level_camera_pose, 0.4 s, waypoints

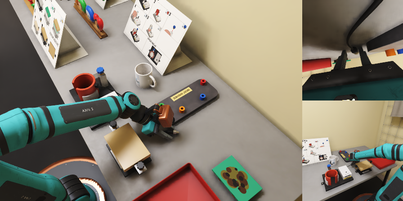R 59 850 466, 74 64 -18, 23 0 97, 37. Camera 867, -2 80 60, 100 2 0
R515713366574564482523500597037

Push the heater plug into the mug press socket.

R515713366574564482524500597005
